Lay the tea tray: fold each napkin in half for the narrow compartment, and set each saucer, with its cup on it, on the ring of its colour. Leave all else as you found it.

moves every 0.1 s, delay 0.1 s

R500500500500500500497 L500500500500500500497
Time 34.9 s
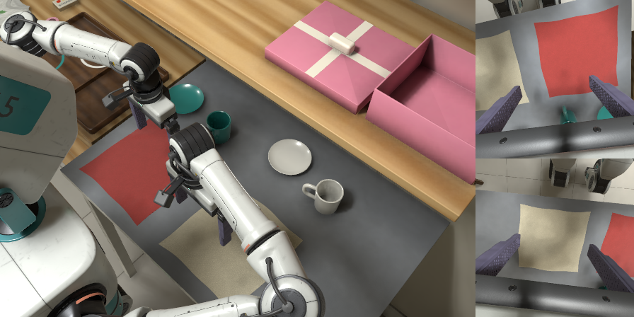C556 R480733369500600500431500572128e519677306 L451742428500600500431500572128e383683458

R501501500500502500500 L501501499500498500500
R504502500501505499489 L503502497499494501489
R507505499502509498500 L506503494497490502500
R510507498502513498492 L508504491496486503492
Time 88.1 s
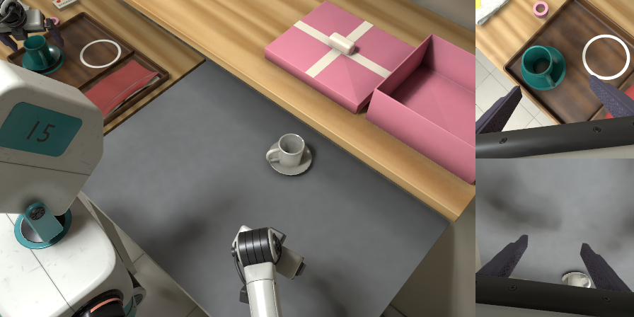C556 R521754358521592533415500552100e511707262 L349757532496591540599500511128e311719447

L549501475499512500500e505502506
L550502475499512500500e507502508
L550501475500511500500e508500509
L549501475500511500500e510499510
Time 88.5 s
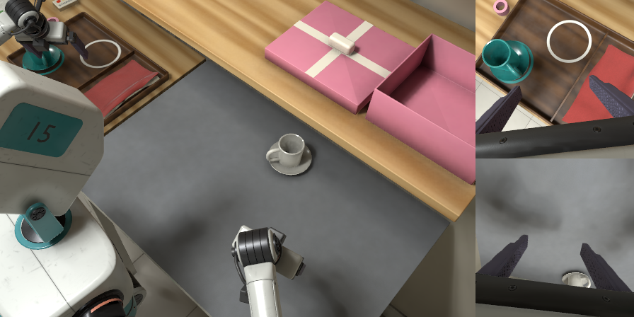C556 R521754358521592533415500552100e511707262 L371757520502591541600501494128e313720449

L549501475500511499500e513499512
L549501475500512499500
L549501474500512500500
L549501474500511500500
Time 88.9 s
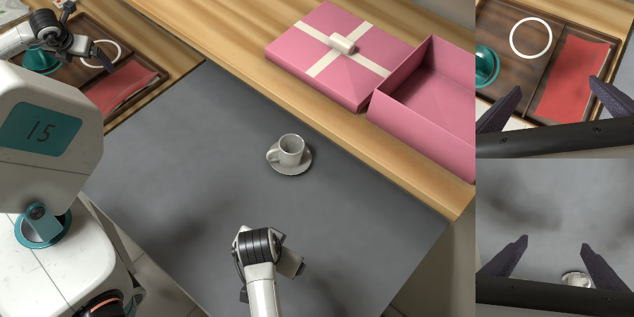C556 R521754358521592533415500552100e511707262 L392757509509591541597500477128e319719454

L549500475501511499500
L549500475501512499500e525497515
L549500475500512499500e529495515
R500500500 L549500475500511499500
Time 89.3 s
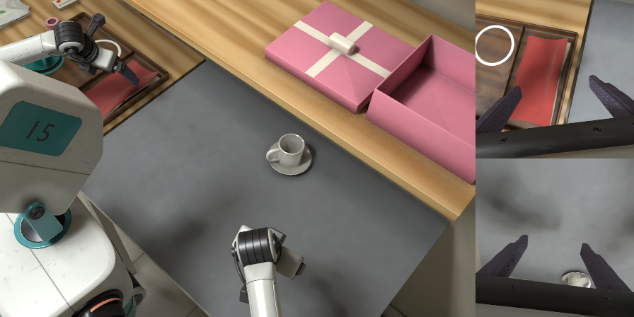C556 R521754358521592533415500552100e511707262 L411758499515590540593501463128e329718461

L549501475500511499500
L549501475500511499500
L549500475501511499500
L549500475501512499500
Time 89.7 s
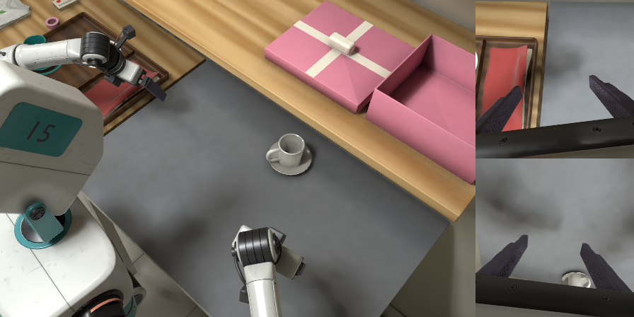C556 R521754358521592533415500552100e511707262 L435758487523590537584500446128e345717468

L548501475500512499500e539497507
L548501475500511499500e542495504
L549500475501511499500e542495502
L549500475501512499500
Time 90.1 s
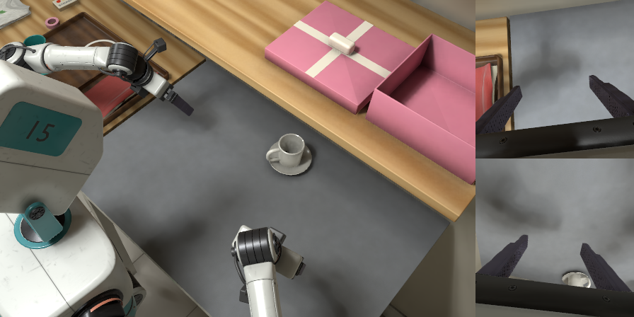C556 R521755358521592533415500552100e511707262 L456758475530590533574500432128e363716471

L549500475500512499500
L549501474500511499500
L549500474501511499500
L548500475501511499500
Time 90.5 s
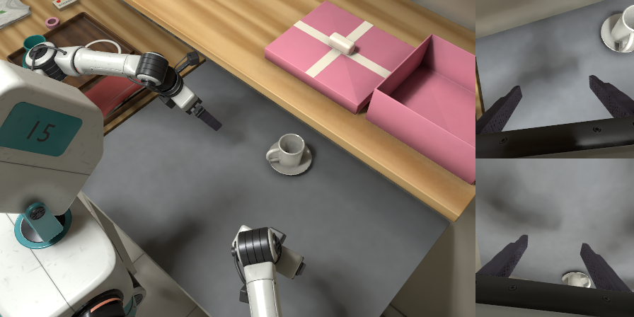C556 R521754358521592533415500552100e511707262 L478758464535589528561500421128e382715470

L548501476500511498500
L549501475500512498500
L549500475501512499500
L549500475501511499500
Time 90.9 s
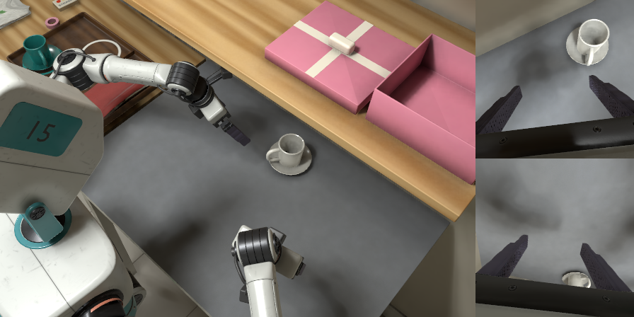C556 R521754358521592533415500552100e511707262 L499759453541589521546500411128e400715464

L548501475500511498500
L545503477500510498500
L536508486500507498500
L524513494500504499500
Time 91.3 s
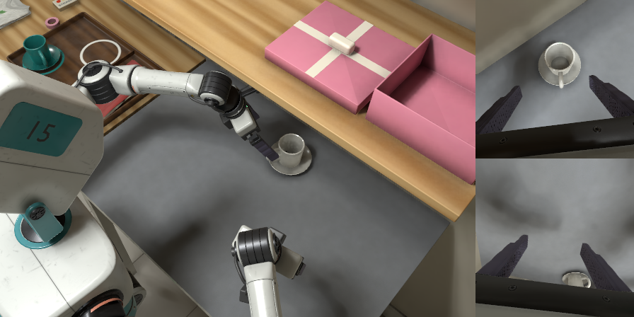C556 R521754358521592533415500552100e511707262 L519760442544588515532500405128e417715453

L512510500
L504504501
hold
hold
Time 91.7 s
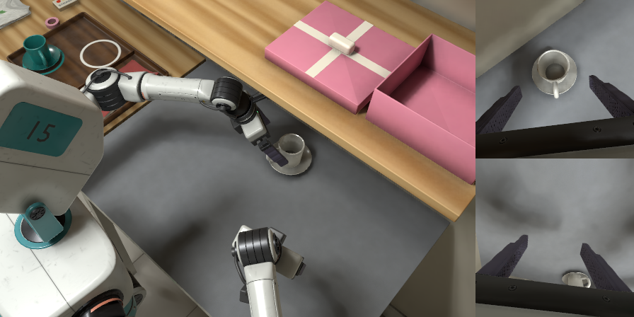C556 R521754358521592533415500552100e511707262 L524763442545588514530500405128e421717449

hold
hold
L504507501
L508515503
L513524504
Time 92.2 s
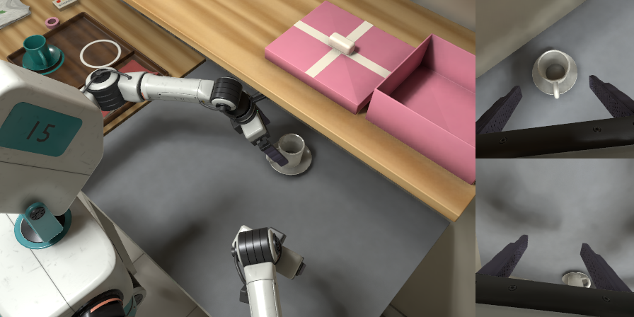C556 R521754358521592533415500552100e511707262 L524764442545588514530500405128e422717449

L516528505
L517531505
L516529506
L514525505
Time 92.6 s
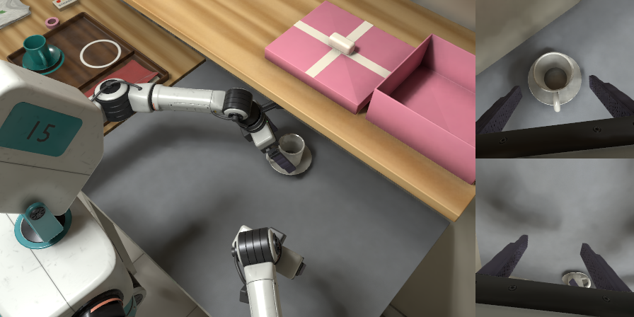C556 R521754358521592533415500552100e511707262 L531776444545588514530500405128e426723444

L511520503501500499500
L508515502
L506511502
L503506502
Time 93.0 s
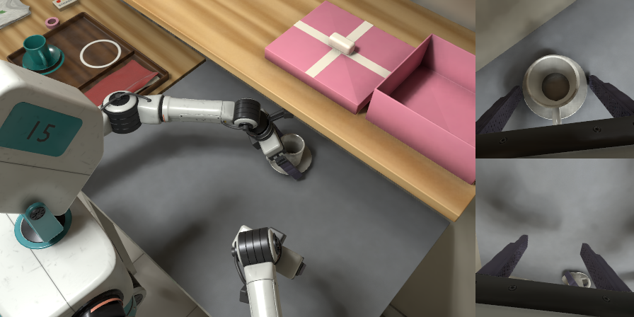C556 R521754358521592533415500552100e511707262 L535785446545588514530500405128e430727439

L501502500
L500500501
L500500500500500500482
hold
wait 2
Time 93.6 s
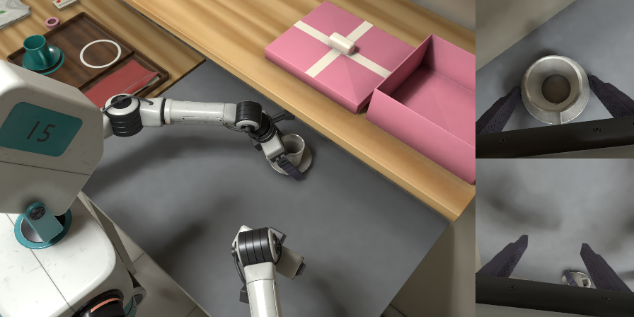C556 R521754358521592533415500552100e511707262 L537787446546588514530500405128e431728438

hold
hold
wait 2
L500490500
L500480500
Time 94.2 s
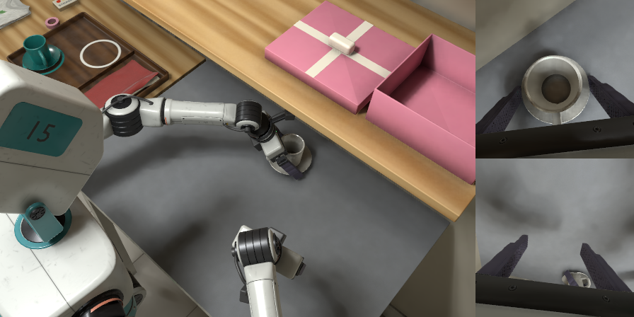C556 R521754358521592533415500552100e511707262 L537787446546588514530500405121e431728438

L501472500
L500473500
L500482500
hold
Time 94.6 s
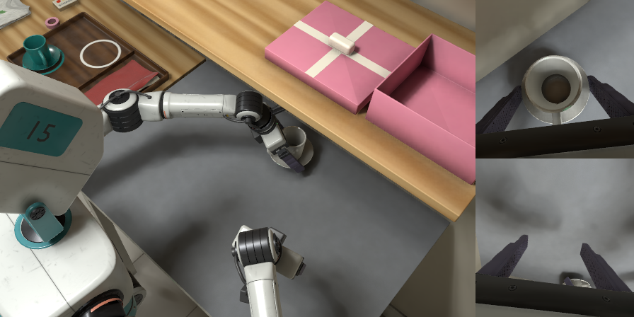C556 R521754358521592533415500552100e511707262 L537779446545588514530500405121e431723438

hold
hold
L491499506500498500500
L481499513500496500500
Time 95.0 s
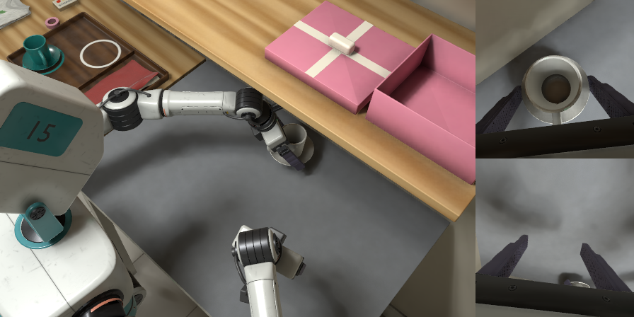C556 R521754358521592533415500552100e511707262 L537776446545588514530500405121e431722438

L470499522500494500500
L462498527499492500500
L457498530499491500500
L455498531500490500500
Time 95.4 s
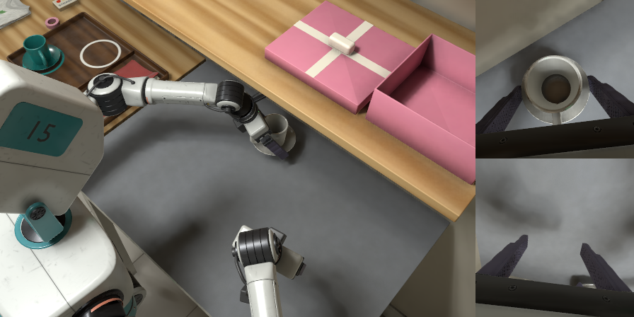C556 R521754358521592533415500552100e511707262 L523775457544588519540500408121e420723450

L455499532500490501500
L455498532500490501500
L455498532500490501500
L455498532500490500500
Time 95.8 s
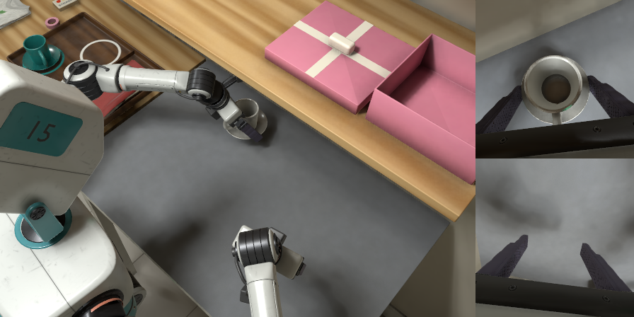C556 R521754358521592533415500552100e511707262 L503775470541588526553500415121e404723462

L456498532499490500500
L456498532499491501500e464497511
L456498531500491501500e463496509
L455499531500490500500e463497507
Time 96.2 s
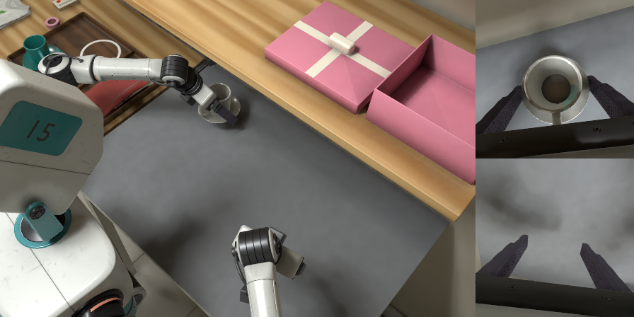C556 R521754358521592533415500552100e511707262 L484774485536588531565500424121e387723469

L455499532500490500500
L456498532500490500500
L455499531500490501500
L455499531500490501500
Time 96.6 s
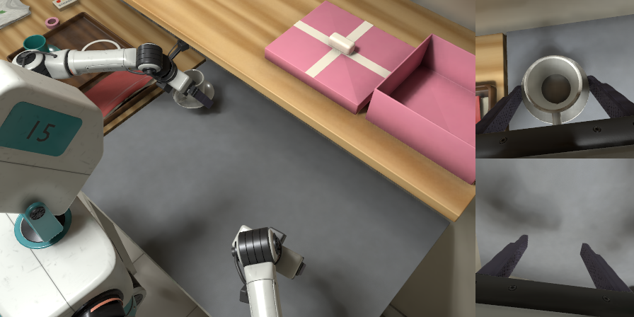C556 R521754358521592533415500552100e511707262 L464774499532588536576499434121e370722471

L456500532500490500500
L456500532500490500500
L455500532500490500500
L455500532500490500500
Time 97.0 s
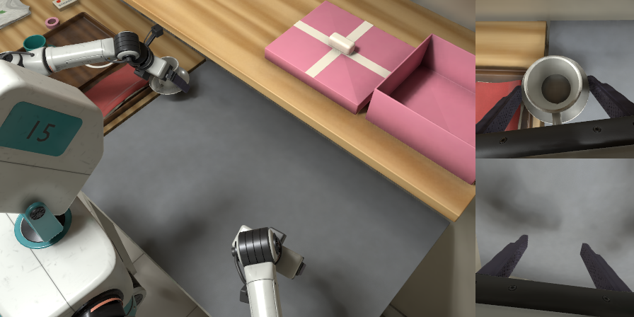C556 R521754358521592533415500552100e511707262 L445775513526588540584499446121e356723470

L456500532501490501500
L456500531501490501500
L456500531500491500500e479496494
L455500531500491500500
